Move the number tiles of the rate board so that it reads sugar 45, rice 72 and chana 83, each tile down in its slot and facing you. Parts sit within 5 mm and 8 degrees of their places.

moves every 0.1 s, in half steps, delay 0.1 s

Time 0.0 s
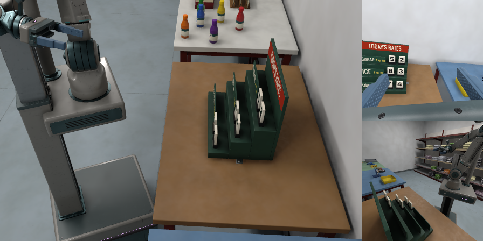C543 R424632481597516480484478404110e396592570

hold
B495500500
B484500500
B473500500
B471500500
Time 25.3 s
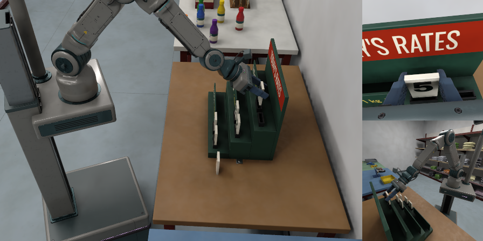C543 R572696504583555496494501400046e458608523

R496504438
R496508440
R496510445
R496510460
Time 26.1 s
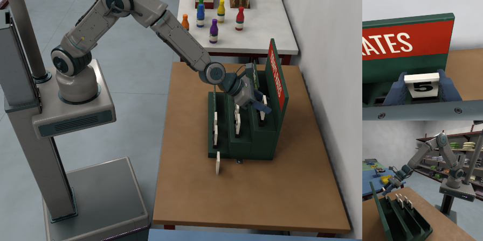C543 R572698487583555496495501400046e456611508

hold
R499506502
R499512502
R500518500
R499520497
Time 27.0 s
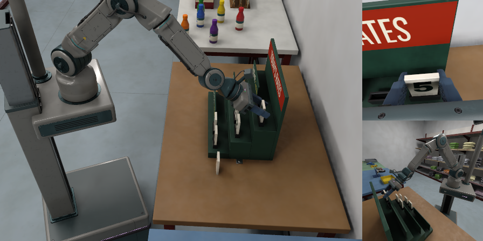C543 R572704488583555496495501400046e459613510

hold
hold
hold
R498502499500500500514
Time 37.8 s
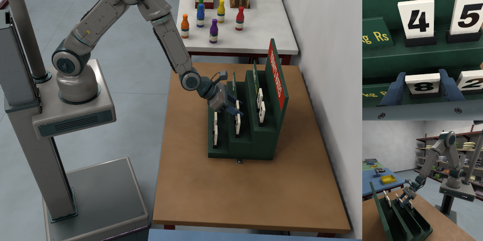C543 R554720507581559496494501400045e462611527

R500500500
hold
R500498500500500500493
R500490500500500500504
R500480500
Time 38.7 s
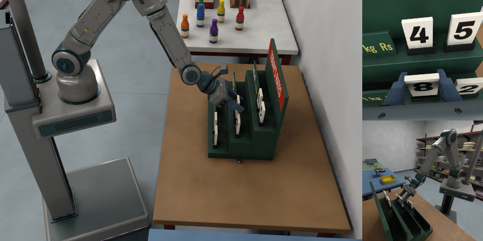C543 R553712507581559496494501400046e458608527

R469470470
R464490454
R465514437
R467528425
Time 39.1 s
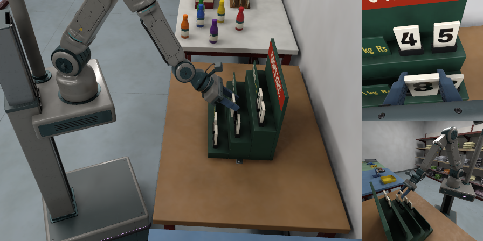C543 R547708500581559496494501400046e451603524

R468544417e513524441
R472554414
R474562414
R474566419
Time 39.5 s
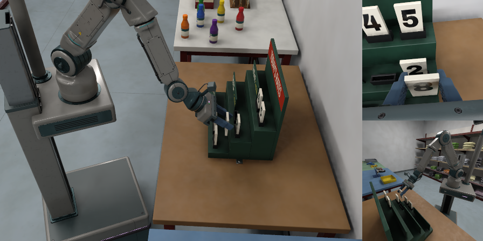C543 R542717483581559496494501400046e453607513

R474570425
R474570434
R479570449
R485562462
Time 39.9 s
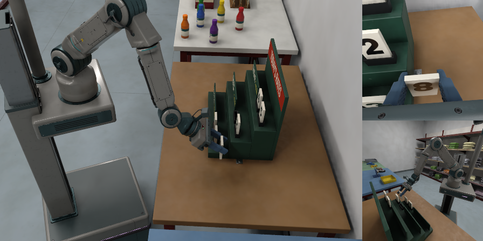C543 R537731469581559496494501400046e459617501

R490546477
R494528489
R497512497
R500504500
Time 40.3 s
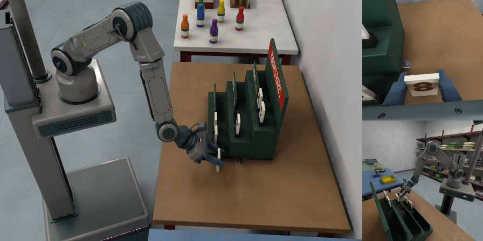C543 R535739464581558496494501400046e463625495

hold
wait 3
R500504500
R500510500
R500514500
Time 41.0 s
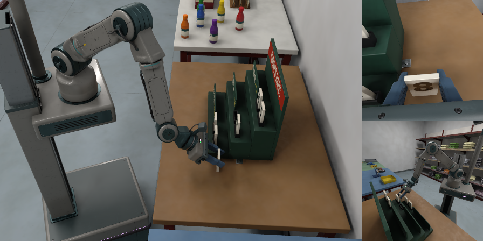C543 R535739464581559496494501400046e464625495

R502512501
R500510500
R500508500
hold
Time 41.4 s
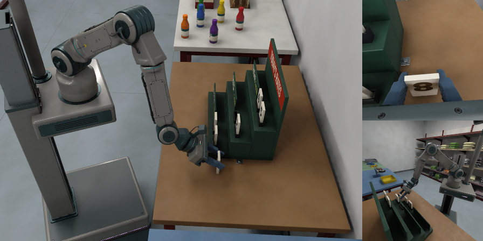C543 R535742464581559496494501400046e465627495

hold
R500502500500500500514
hold
hold
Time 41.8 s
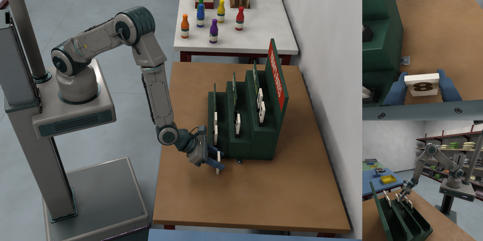C543 R535743464581558496494502400058e465628494

hold
R499496502
R493488502
R485478500
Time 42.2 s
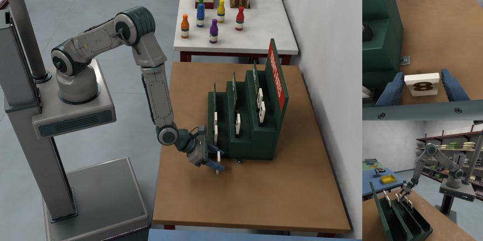C543 R535742465581558496494501400060e465628494

R474466501
R465456506
R456454525
R451456547
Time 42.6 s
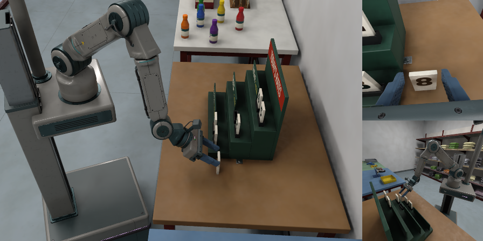C543 R530735465581558496494501400060e461622496

R459462576
R474466593
R490474608499500502500
R504480611
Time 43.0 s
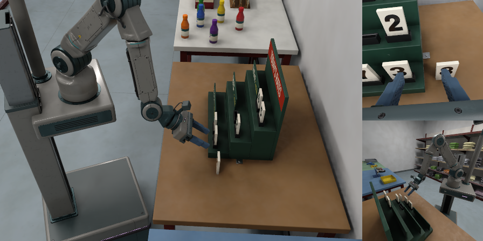C543 R522728481581558496494501400060e455612505

R517488610
R528494603e508488557
R537508587
R541518566501500503500
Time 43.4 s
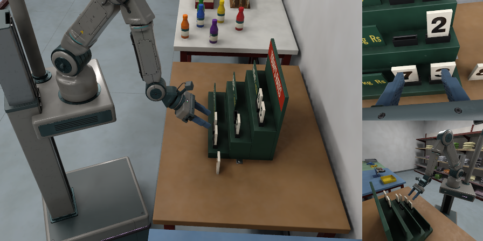C543 R525726502580559496494501400060e455607518

R540534535
R536540512
R529538498
R522528498
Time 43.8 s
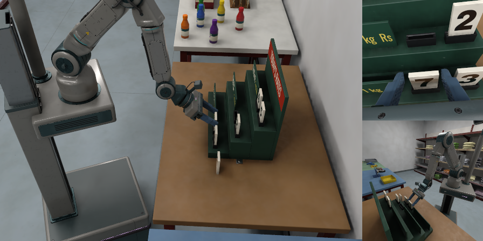C543 R533732509580560496494501400060e462612523

R512516498
hold
hold
hold
hold
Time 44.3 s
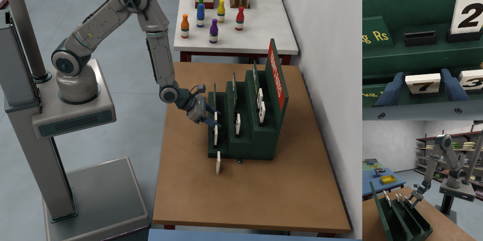C543 R535735508580560496494501400060e466615522

R498500499500500500492
R499498497500500500480
hold
hold
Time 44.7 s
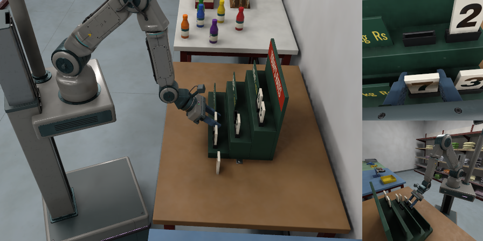C543 R535735508580560496494501400046e466615522

hold
R500498500500500500493
R500490500500500500504
R500480500
R500464500
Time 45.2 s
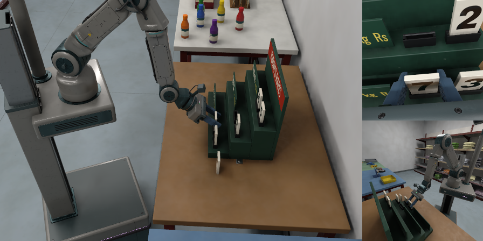C543 R535734508580560496494501400046e465615522

R503452499
R518442498
R536438497
R551440496
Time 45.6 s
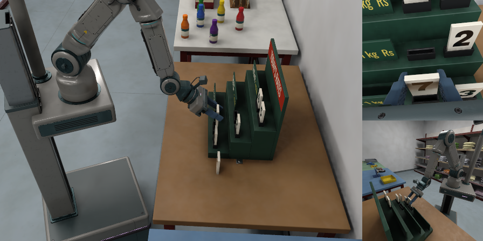C543 R537724508580560496494501400046e459609523

R560446496
R562456496
R557470497e507504509
R544484498
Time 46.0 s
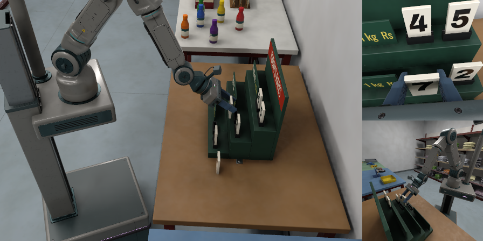C543 R549714507580560496494501400046e455606524

R528496500
R513500499
hold
hold
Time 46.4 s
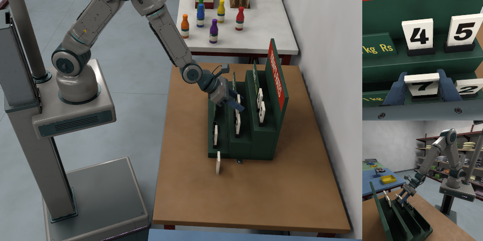C543 R554713507580560496494501400046e457607525

hold
R499506502
R497510501
R497518501
R498522499
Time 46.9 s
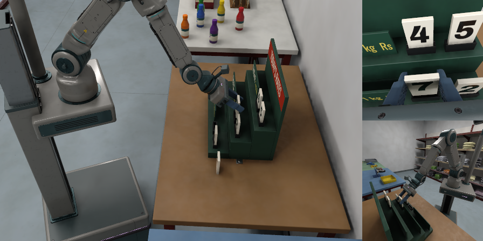C543 R554714507580560496494501400046e458608525

R500524500
R500522500
R500518500
R498514499
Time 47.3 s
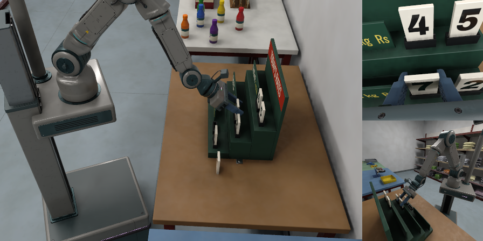C543 R553719507580560496494501400046e461610526

R500506500
hold
hold
R500500500500500500514
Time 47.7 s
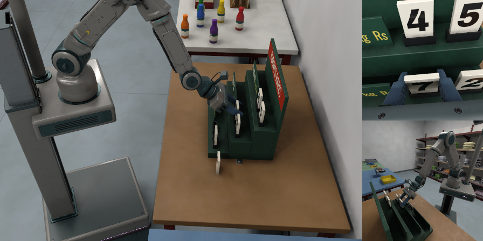C543 R553720507580560496494501400046e462611526

hold
hold
hold
R496494500
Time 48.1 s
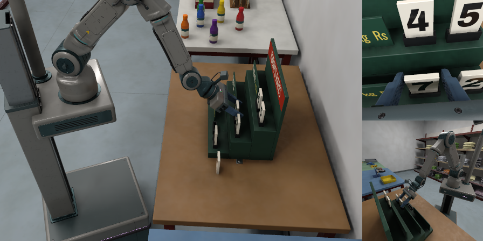C543 R553720507580560496494501400060e462611526

R489484500
R478470500
R470460501
R463458490
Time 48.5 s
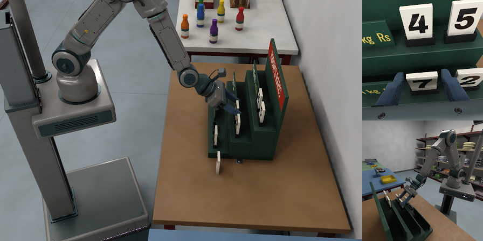C543 R551716507580560496494501400060e459609526

R457468468
R453486440
R451506416
R452522404
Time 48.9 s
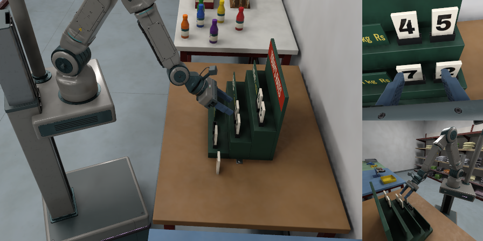C543 R542711499580560496494501400060e451603523

R454534398
R458544400499498502500e505526427
R459552402
R462558412
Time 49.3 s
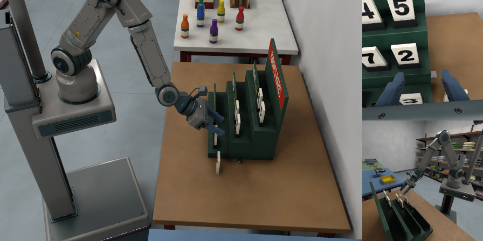C543 R533718479580560496495501400060e451606510

R466564429
R475556449
R483542467
R491522486
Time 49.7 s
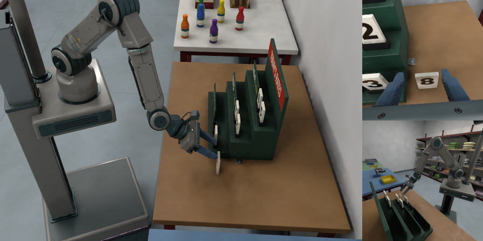C543 R528730466580560497495501400060e454615498

R495510496
hold
hold
R511514500
R522528500
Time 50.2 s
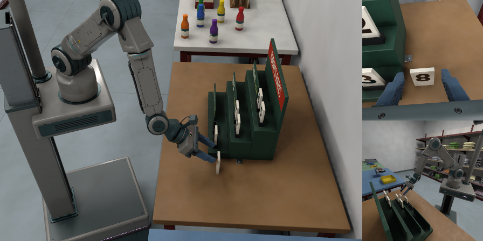C543 R527732465580560496495501400060e456617496

R532544502
R535546499
R530540499
R522528500
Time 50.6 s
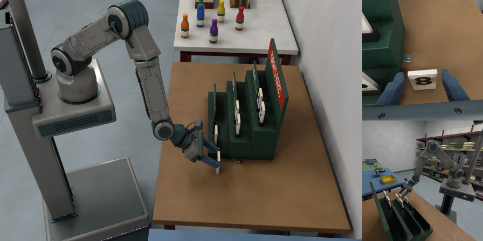C543 R532739465580560496495501400060e461624494

R511514500
hold
R500500500
hold
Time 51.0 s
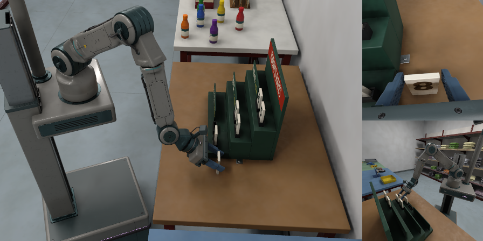C543 R535743464580560496495501400060e464627494

hold
R500500500500500500480
hold
hold
hold
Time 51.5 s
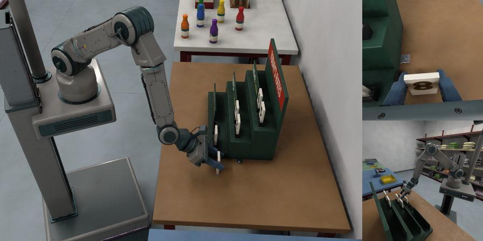C543 R535743465580560496495501400046e464627494

R500496500500502500493
R500488500500502500504
R500476500
R500464500
R500444506
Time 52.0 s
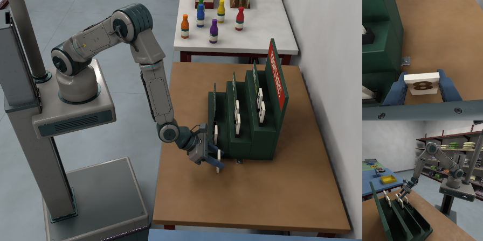C543 R535740465580560496494501400046e463626495

R500418517
R501398535
R502394550
R503408568
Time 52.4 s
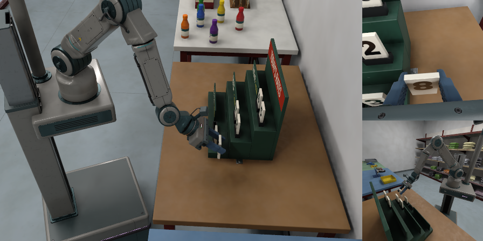C543 R535723469580560495494501400046e456614500

R503426585
R504450600
R505476612
R505506612
